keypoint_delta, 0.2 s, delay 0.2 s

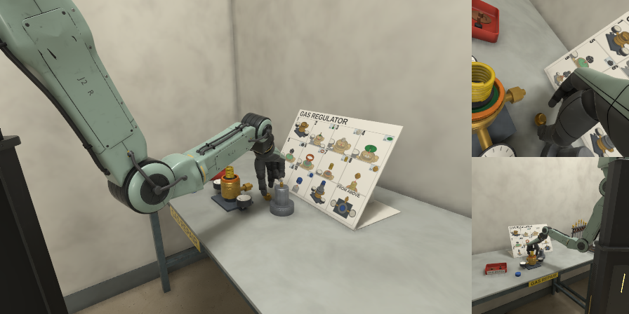R 84 387 844, 0 100 0, 46 0 89, 25, tips 19 25 148, 20 87 150, 8 52 90, -13 49 79. Base. Camera 1235, -2 31 95, 100 6 0

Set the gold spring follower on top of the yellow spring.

R499527500504500504499500496t500500500i500499500m500500500r500500500 B500500500
